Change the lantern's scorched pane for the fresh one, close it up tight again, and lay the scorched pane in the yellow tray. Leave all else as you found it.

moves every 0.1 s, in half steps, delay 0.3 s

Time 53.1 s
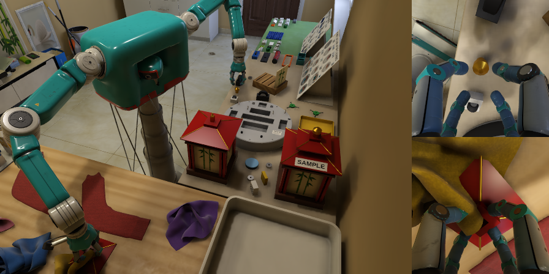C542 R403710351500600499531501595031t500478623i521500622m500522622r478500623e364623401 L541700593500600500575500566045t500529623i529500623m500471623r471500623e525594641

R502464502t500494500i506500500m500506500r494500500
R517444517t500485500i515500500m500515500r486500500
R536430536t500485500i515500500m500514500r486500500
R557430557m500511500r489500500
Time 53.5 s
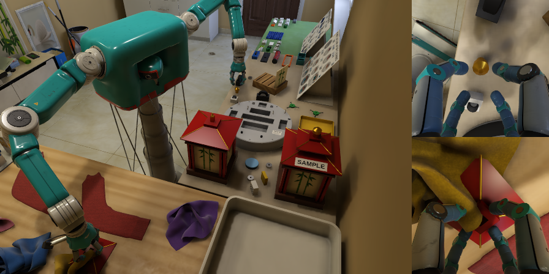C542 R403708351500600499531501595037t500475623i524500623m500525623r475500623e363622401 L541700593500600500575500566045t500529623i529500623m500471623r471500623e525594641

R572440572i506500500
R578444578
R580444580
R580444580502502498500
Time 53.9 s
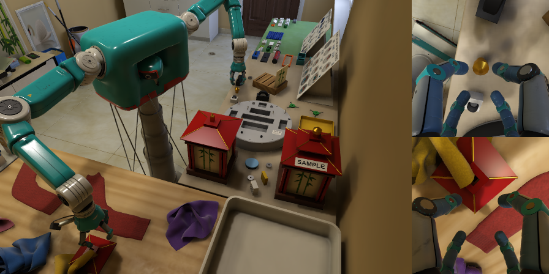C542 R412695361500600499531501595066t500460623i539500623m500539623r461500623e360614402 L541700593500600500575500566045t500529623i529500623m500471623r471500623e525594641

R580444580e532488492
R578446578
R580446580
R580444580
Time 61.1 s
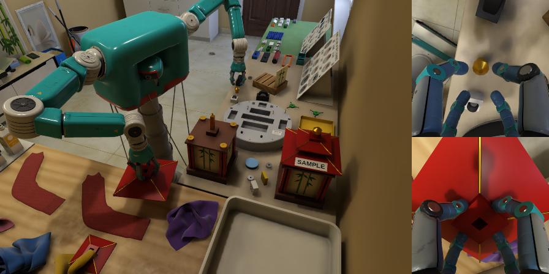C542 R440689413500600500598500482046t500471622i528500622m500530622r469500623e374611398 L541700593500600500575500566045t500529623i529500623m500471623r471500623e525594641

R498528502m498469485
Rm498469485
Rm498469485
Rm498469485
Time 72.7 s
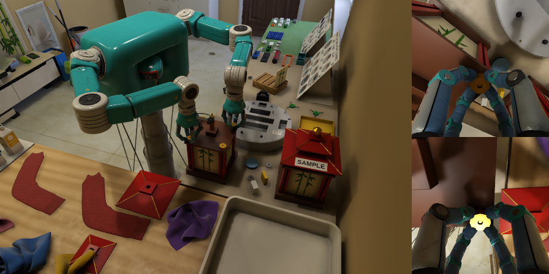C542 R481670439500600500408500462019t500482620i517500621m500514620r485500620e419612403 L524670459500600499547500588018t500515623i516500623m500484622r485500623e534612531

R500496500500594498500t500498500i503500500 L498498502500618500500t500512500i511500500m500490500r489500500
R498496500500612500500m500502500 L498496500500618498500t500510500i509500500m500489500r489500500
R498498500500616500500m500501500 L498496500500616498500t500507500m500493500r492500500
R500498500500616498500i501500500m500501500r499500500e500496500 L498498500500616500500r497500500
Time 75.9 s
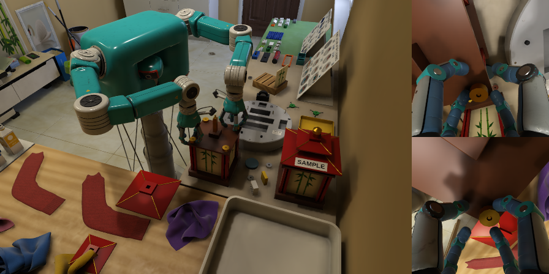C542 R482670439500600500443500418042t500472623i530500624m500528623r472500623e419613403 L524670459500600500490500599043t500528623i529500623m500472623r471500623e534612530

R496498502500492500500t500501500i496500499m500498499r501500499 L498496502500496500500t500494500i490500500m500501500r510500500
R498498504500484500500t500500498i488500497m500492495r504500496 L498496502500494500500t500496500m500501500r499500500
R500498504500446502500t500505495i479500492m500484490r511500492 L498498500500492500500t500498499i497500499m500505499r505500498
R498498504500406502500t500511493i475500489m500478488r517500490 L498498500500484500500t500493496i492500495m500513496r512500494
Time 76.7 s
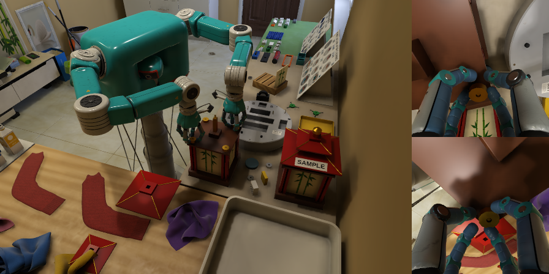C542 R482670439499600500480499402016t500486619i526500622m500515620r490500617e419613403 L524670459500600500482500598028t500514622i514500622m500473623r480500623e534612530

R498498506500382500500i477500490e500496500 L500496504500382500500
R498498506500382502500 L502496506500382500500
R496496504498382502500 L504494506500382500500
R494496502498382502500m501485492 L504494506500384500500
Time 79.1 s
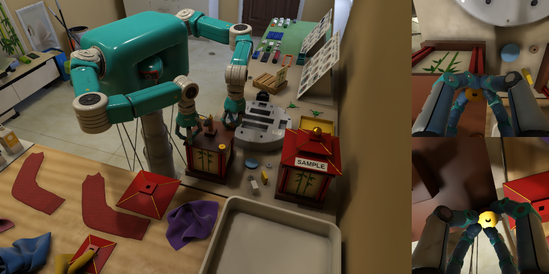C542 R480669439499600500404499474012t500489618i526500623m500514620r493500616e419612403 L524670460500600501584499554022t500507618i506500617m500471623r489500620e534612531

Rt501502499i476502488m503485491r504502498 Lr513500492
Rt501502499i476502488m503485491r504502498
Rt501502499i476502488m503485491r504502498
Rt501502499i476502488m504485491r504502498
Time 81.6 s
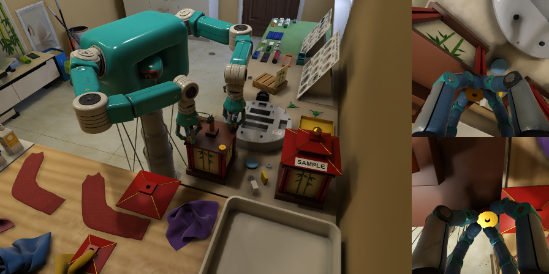C542 R481669440500600500407500462013t500488619i525500622m500514620r493500616e419612403 L524669460501600500546500589022t500507618i506500617m500471623r489500620e534612531

Rt501501500i476502488m505485491r503502499
Rt501501500i476502488m505485491r503502499
Rt501501500i476502488m505485491r503502499
Rt501501499i476502488m505485491r503502499
Rt501502499i476502488m505485491r503502499
Rt501501499i476502488m505485491r503502498
Rt501501500i476502488m505485491r503502498
Rt501501500i476502488m505485491r503502498
Rt501501500i476502488m505485491r502502499
Rt501502499i476502488m505485491r502502499
Rt501502499i476502488m505485491r502502499
Rt501502500i476502488m505485492r502502499
Rt501501500i476502488m505485492r503502499
Rt501501500i476502488m505485492r503502499
Rt501501499i476502488m505485491r503502499
Rt501501499i476502488m505485491r502502498
Rt501501499i476502488m505485491r502502498
Rt501501500i476502488m505485492r502502499
Rt501501500i476502488m505485492r502502499
Rt501502499i476502488m505485491r502502499
Rt501502499i476502488m505485491r502502499
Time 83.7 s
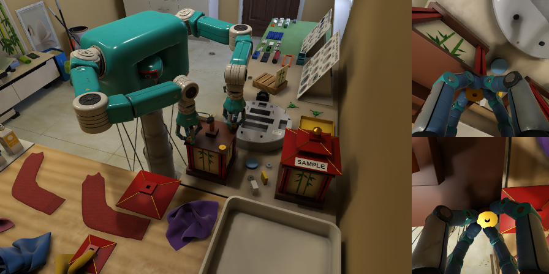C542 R481669440500600500407500462013t500488619i525500622m500514620r492500617e419612403 L524669460501600500545500589022t500507618i506500617m500471623r489500620e534612531

Rt501502499i476502488m505485491r502502499
Rt501501500i476502488m505485492r502502499
Rt501501500i476502488m505485492r502502499
Rt501501500i476502488m506485492r502502499
Rt501502499i476502488m506485491r502502499
Rt501502499i476502488m506485491r502502499
Rt501502499i476502488m506485491r502502499
Rt501501499i476502488m506485491r502502499
Rt501501499i476502488m506485491r502502499
Rt501501499i476502488m506485491r502502499
Rt501501500i476502488m506485492r502502499
Rt501502500i476502488m506485492r502502499
Rt501502500i476502488m506486492r502502499
Rt501502499i476502488m506485492r502502499
Rt501501499i476502488m506485492r502502499
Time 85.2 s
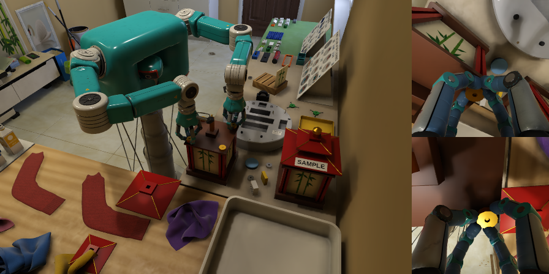C542 R481669440500600500407500462013t500488619i525500622m500514620r492500617e419612403 L524670460501600500545500589022t500507618i506500617m500471623r489500620e534612531

Rt501501499i476502488m506485492r502502499
Rt501501499i476502488m506485491r502502499
Rt501502499i476502488m506485491r502502499
Rt501502500i476502488m506485492r502502499
Rt501501500i476502488m506486492r502502499
Rt501501500i476502488m506486492r502502499
Rt501502499i476502488m506486492r502502499
Rt501502499i476502488m506486492r502502499
Rt501502499i476502488m506486492r502502499
Rt501501499i476502488m506486492r502502499
Rt501501499i476502488m506486492r502502499
Rt501501499i476502488m506486492r502502499
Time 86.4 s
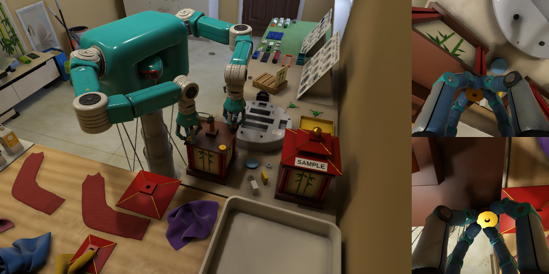C542 R481669440500600500407500462013t500488619i525500622m500514620r492500617e419612403 L524670460501600500545500589022t500507618i506500617m500471623r489500620e534612531

Rt501501500i481502492m505489494r501502500 Lt500496497i493500496
R504496496500502498500i493501498m502496498r500501500 Lt500502500i500500499m500519493r506500496
Rt500499500i501500500m500501500r499500500 L494500494500504500500t500514503i513500504m500508498r492500501
R504496496500502500500t500498500i502500500m500502500r498500500 L494500494500506500500t500521505i523500506m500500501r483500503
R504496496500504500500t500496500i503500500m500503500r497500500 L494498496500506500500t500519504i524500506m500499500r482500503
R502494496t500496501i504500500m500503500r496500501 L498496496500506500500i516500503m500498500r484500502
R500488496498504498500t500489502i505500500m500510501r486500503 L498490500500506500500i507500501r492500501
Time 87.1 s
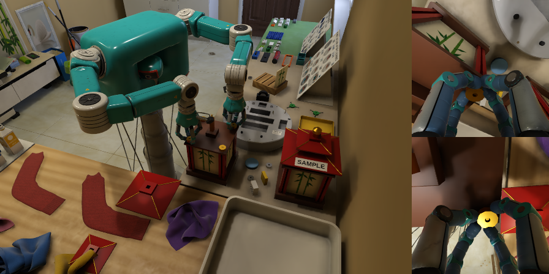C542 R481669440500600500407500463015t500488619i526500623m500515620r492500617e419612403 L524670459501600500546500589026t500510619i508500617m500471623r487500620e534612531

R500478498498514498500t500488503i502500500m500512502r481500504 L498480502500514500500m500499500r498500500
R500474502500530500500i499500500r482500504 L498474502500530500500r501500500
R498480502500564500500t500495502m500505502r491500503 L498480500500566500500
R498488502500598500500t500497501m500501501e500490500 L498488500502600500500
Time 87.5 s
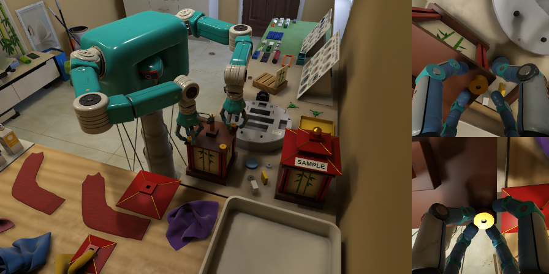C542 R481669439500600500406500466026t500481620i530500623m500521621r485500619e419612403 L524669459501600500549500587045t500529623i530500623m500471623r469500623e534612531

R500492500500614498500e500492500 L500492502502614500500r501500500
R500496500500618498500e500492500 L498496502500618500500
R498498502502618500500 L498498502500618500500
R498496502502618500500i501500500 L498496502500618498500
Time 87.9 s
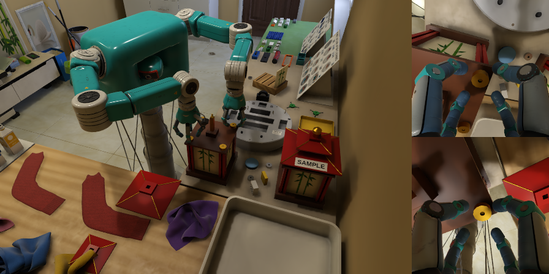C542 R481665439500600500401500512045t500471623i529500623m500530623r470500623e419610403 L524666459500600500583500555046t500529623i530500623m500470623r470500623e534610530

R498496502500616500500 L498496502500616498500
R498498502500618500500 L500498502500618500500
R500498502500618500500 L500498500502618500500
R500498500500618500500e500492500 L500498500502618500500
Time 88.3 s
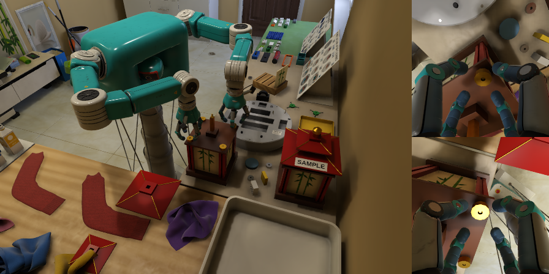C542 R481665439500600500446500584046t500470623i529500623m500529623r470500623e419609403 L524665459500600500596500471046t500529623i530500623m500470623r470500623e534610531

R498498500500618498500 L498498502500618500500
R498496502500610498500 L498498502500610500500
R498498502500568500500 L498498502500568500500
R500498502500524500500 L498496500500524500500
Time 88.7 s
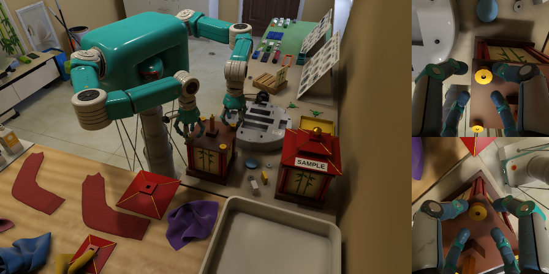C542 R481665439500600500531500595046t500470623i530500623m500529623r470500623e419608403 L524665459500600500538500408046t500529623i530500623m500470623r470500623e534610530

R500498502500504500500
R498496502
L498498502500508498500
L498498502500546498500
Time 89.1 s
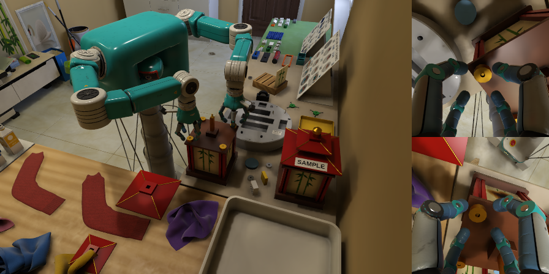C542 R481665439500600500575500567046t500470623i530500623m500529623r470500623e419608403 L524665459500600500487500401046t500529623i530500623m500470623r470500623e534610530

R498498502500508500500 L498498502500586500500
R498498502500546500500 L500496502500606500500
R500498500500586500500 L500496500500610500500
R500496500500606500500 L500496500500610500500
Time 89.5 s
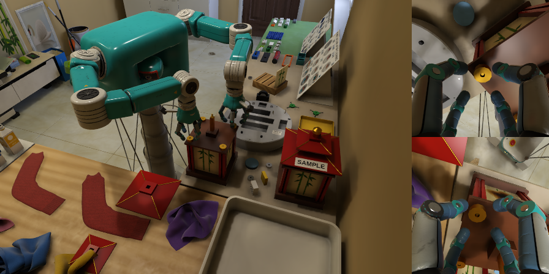C542 R481665439500600500575500567046t500470623i530500623m500529623r470500623e419608403 L524666459501600500472500404046t500529623i530500623m500470623r470500623e534610530

R498496502500610498500e500494500 L498498502502612500500
R498498502500610498500 L498498502502612500500
R498498500500610500500 L498498502500610500500
R498498502500612500500 L498498500500610500500
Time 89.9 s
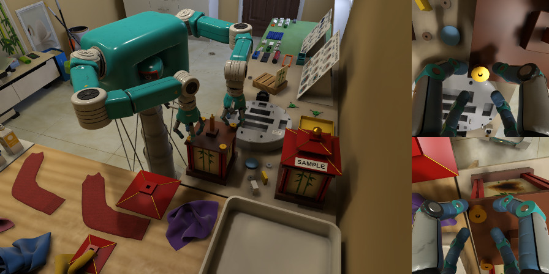C542 R482665439500600500598500519046t500470623i530500623m500529623r470500623e419608403 L524665459500600500412500453046t500529623i530500623m500470623r470500623e534610531

R500496502500612498500e498490500 L500496500500612500500
R498498502500610498500 L498496502500610498500
R498498500500610500500 L498496502500610498500
R498498502500610500500 L500498502502610500500
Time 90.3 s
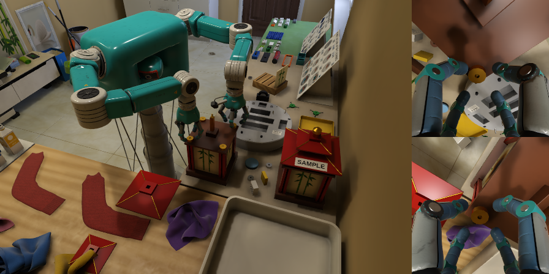C542 R481665439500600500580500440046t500470623i530500623m500529623r470500623e419608404 L524666459500600500406500534046t500529623i530500623m500470623r470500623e534610531

R500496502500610498500 L500498500502604500500
R498496502500610498500e498492500 L498496500500564500500
R498496500500604498500 L498496502500522500500
R498496500500566500500 L498496502
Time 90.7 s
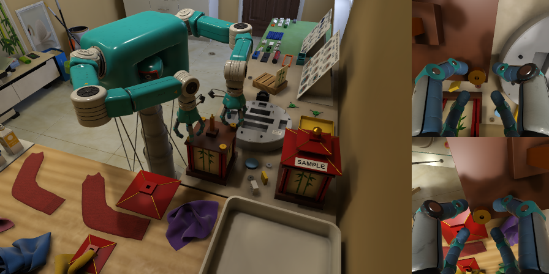C542 R481665439500600500510500401046t500470623i530500623m500529623r470500623e420606404 L524665459500600500462500592046t500529623i530500623m500470623r470500623e534610531

hold
hold
hold
R500504500t500501500i499500500m500498500r501500500 L498504498t500499500i499500500m500501500r501500500
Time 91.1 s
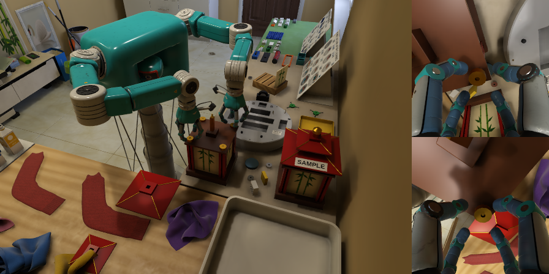C542 R481665439500600500445499417046t500470623i530500623m500529623r470500623e419605404 L524665459500600500490500599046t500529623i530500623m500470623r470500623e534610531

R500512496t500505499i493500498m500492498r508500498 L496512494t500495498i493500498m500508498r508500498
R498514496t500503500i497500500m500497500r503500500 L496516494t500497500i498500500m500503500r503500500
R498512498t500504499i495500499m500494498r506500498 L498516496t500496499i495500499m500505499r505500499
R498508502t500509497i488500496m500487495r513500496 L500508500t500491497i488500496m500512496r512500496
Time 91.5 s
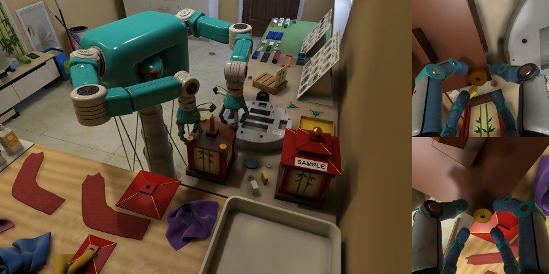C542 R482666439500600500444499417045t500471623i530500623m500529623r470500623e419606404 L524666458500600500489500599045t500529623i530500623m500471623r471500623e534611530

Rt500501500i499500500m500498500r502500500 Lt500499500i498500500m500502500r502500500
Rt500506499i492500498m500492498r508500498 Lt500495498i492500497m500509497r509500497
Rt500495502i506500503m500508503r493500503 L498498502t500505503i506500503m500493503r493500503
Lt500504502m500494502r494500502
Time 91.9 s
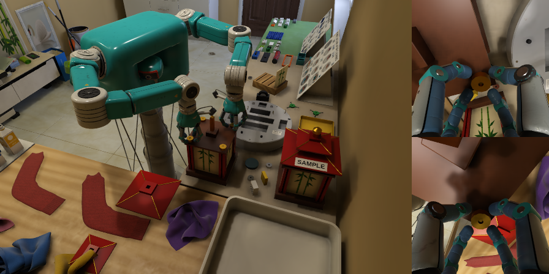C542 R482669438500600500444499417028t500478621i521500621m500519620r480500621e419607404 L524669457500600500489500599028t500521621i521500620m500480621r480500621e533612529

Rm500509502 Lr492500503
Rt500508501i496500501m500497501r503500501 Lt500496500i494500501m500503501r503500501
R500496500500496500500t500511500i490500500m500490500 Lt500490500i490500500m500509500r510500500
R500496500500494500500t500506500i495500500m500489500 Lt500496499i495500498m500505498r506500498
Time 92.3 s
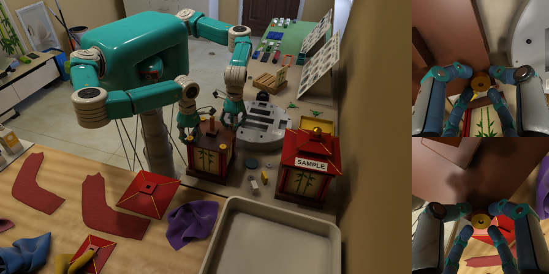C542 R481669438500600500444500417036t500475623i524500623m500524623r476500623e419608404 L523670457500600500489500599035t500525623i524500623m500476623r476500623e533613529

R498496502500492500500t500504500i494500500m500494500r506500500 L498496502500496500500t500498500i497500500m500502500r503500500
R498498502500468500500t500501499i498500499m500498499 L498496502500494500500t500497499i496500499m500503499r504500499
R498498502500424500500t500508497i490500496m500490495r509500496 L498496502500492500500t500491497i487500495m500512496r513500495
R498498502500394500500t500513493i483500491m500482490r516500491 L498496500498466500500t500488495i483500492m500516493r517500492
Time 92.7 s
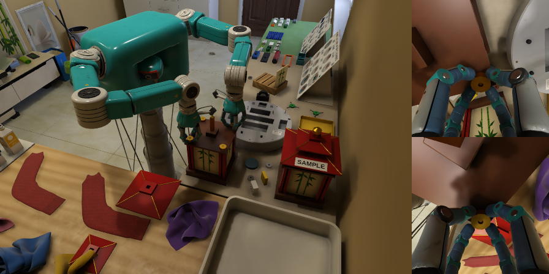C542 R482668438500600500446500416023t500482624i518500623m500519624r480500623e419608404 L523670457500600500489500599025t500519623i518500623m500481622r481500623e533613529

R498496502500386500500t500516491i478500487m500477487r521500487 L498496500498424500500
R498496500500386500500t500511495i485500493m500484492r513500493e500496500 L498496502500396500500r517500491
R498494500500384500500t500510495i486500493 L500496502500386500500t500489495m500514493
R498494500500384500500 L498496502500384500500i485500492m500515493
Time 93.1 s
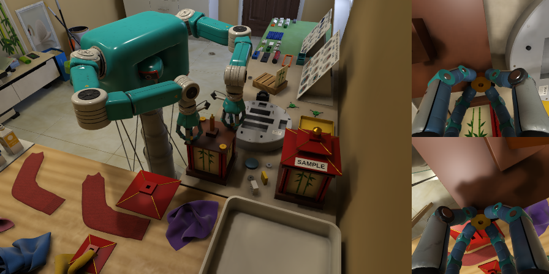C542 R481669438500600500503500400019t500485623i516500622m500517623r484500622e419608403 L523670457500600500469500595021t500517623i516500623m500483622r482500623e533613529

R498496502498384500500 L498496502498384500500t500489494i484500491m500516492r518500491
R500496502498384500500 L498496500498384500500
R500494502500384500500 L498496500498384500500t500489494i483500491m500517491r518500490
R500494500500384500500m500485493e500496500 L498496500500384500500
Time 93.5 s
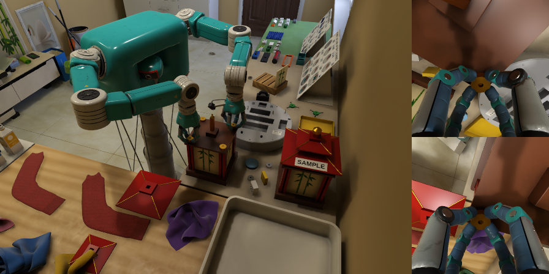C542 R481669438500600500578500437019t500485623i516500622m500517623r484500622e419608403 L523670457500600500408500539020t500516623i516500622m500483622r483500623e533612529

R500496500500384500500t500512493i484500491m500483491r515500492 L498496502500386500500r519500490e500508502
R500496502498384500500t500511494i485500492m500484492r514500493 L498496502498384500500t500487493i481500489m500520489r521500488
R500494502498384500500t500513493i483500490m500482490r516500491 L498496500498384500500i480500488m500521488r522500488
R500494502500384500500t500514492i481500489m500480489r518500490 L498496500498384500500i479500488r521500488
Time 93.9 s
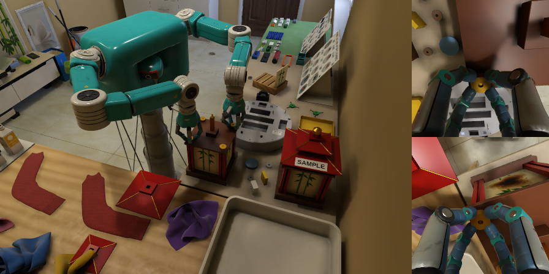C542 R481669438500600500598500519019t500485623i516500622m500516623r484500622e419609403 L524670457500600500410500455020t500516622i516500622m500483622r483500623e533612529

R500496502500384500500t500515492i480499488m500479488r519500489 L498496500498384500500t500487493
R500494502498384500500e500496500 L498496500498384500500
R500494502498384500500 L498496500500384500500
R500496502500384500500t500513494i483499491m500482491r515499492 L498496500500384500500
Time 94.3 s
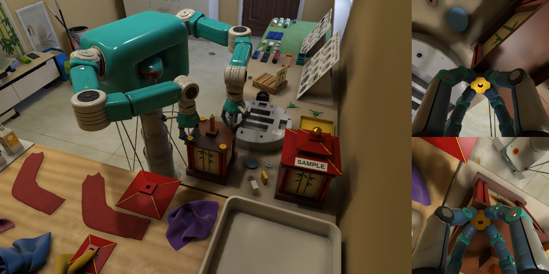C542 R481669438500600500549500587018t500485622i516500622m500516623r484500622e419609403 L524670457500600500476500403019t500516622i516500622m500483622r483500622e533613529

R500494502500384500500t500511494i485499492m500484492r513499493 L498496500498384500500
R500494502500384500500t500513493i483499491m500482490r515499492 L498496500498384500500
R500496502498384500500t500514492i481499489m500480488r517499490 L498496500498386500500
R500496502498384500500t500515491i480499488m500479487r518499489e500494500 L498496500498384500500
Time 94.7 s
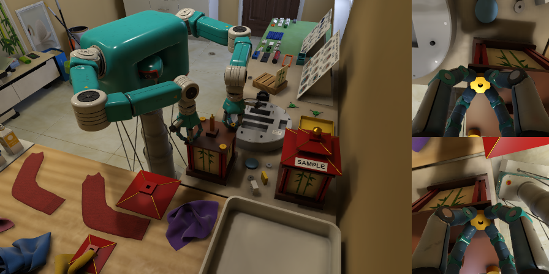C542 R481669438500600500465500594018t500485623i516500622m500516623r484500622e419610403 L524670457500600500559500419019t500516622i516500622m500483622r484500622e532613529

R498494502500384502500m500479488r518499490 L498496500498384500500e500510500
R498494502500386502500t500515492i480499488r518499490 L498496500500386500500
R498494502500386500500t500510495i486499493m500485493r511499495 L498496500500384500500
R498494502500408500500i486499493r511499495 L498496500498382500500
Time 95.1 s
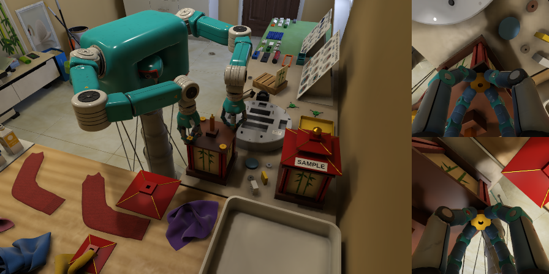C542 R482669438500600500406500534018t500485622i516500622m500516622r484500622e419610403 L524669458500600500600500493019t500516622i516500622m500484622r484500622e533613529

R498496502500456500500i486499493r512499494 L498496500498384500500
R498496502i486499493m500485492r512499494 L498496500500410500500
L498496500500456500500
R498496502500500500500
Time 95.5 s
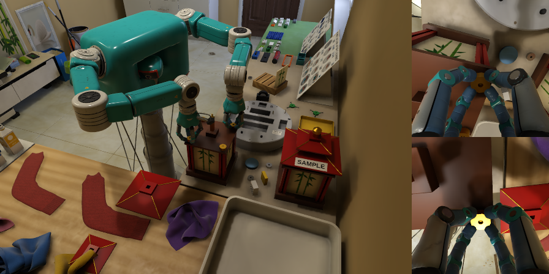C542 R482668438500600500407500464019t500485623i516500622m500517623r484500622e419610403 L523669458500600500570500571019t500516622i516500622m500484622r484500622e533614529

hold
hold
Rt500505497i493499496m500492496r506499497 L500496500500504500500t500493497i489500495m500511495r511500495
Rt500501500i499500500m500499500r501500500 L500496500500514500500t500499500i499500500m500501500r501500500
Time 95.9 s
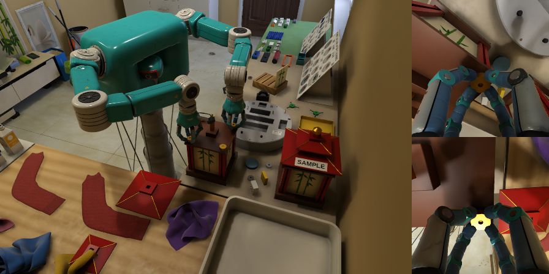C542 R482668438500600500407500462019t500485623i516500622m500517623r484500622e419610403 L523669457500600500546500589019t500516622i516500622m500484622r484500622e533614529

R498496502500502500500t500499500i501500500m500501500r498500500 L498496500500554498500t500501500i501500500m500499500r499500500
R498496502500514500500t500497500i502500500m500503500r497500500 L500496500500596498500t500502500i502500500m500497500r498500500
R498496500500554498500t500496500i503500500m500504500r496500500 L500498500500614500500t500503499i503500499m500497499r497500499
R498498500500594498500t500493500i506500500m500506500r494500500e500496500 L500498502500616500500t500505500i505500500m500495500r495500500
R500498500500612500500i506500500 L498496502500616500500t500505500i506500500m500495501r495500500
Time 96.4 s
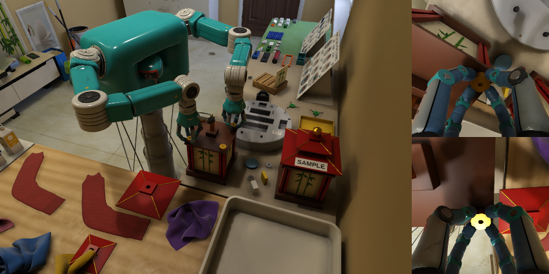C542 R482668438500600500407500463021t500483623i517500623m500518623r483500623e419610403 L523669457500600500561500579022t500518623i518500623m500482623r482500623e532614529

R500496502500614500500 L498496502500616500500i504500501m500496501
R498496502500616500500 L498496500500616500500r498500500
R496498500500616500500e500496500 L498498500500616498500i501500500
R498498500500618498500 L498496500500618498500m500499500
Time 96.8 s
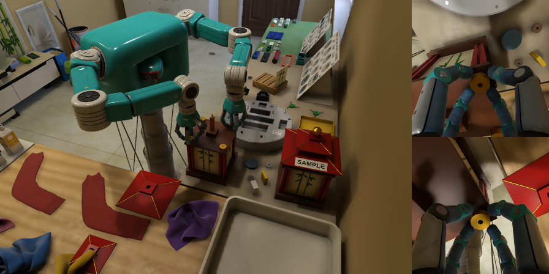C542 R482668438500600500402500521033t500477623i522500623m500523623r478500623e419610403 L524669457500600500600500506031t500523623i522500623m500478622r478500623e533614529

R500496502500618498500r499500500 L500496502502616500500
R498496502500616500500 L500496502502616500500r499500500
R498498502500616500500e500496500 L498498502500616500500
R498498502500616500500 L498498502500616500500
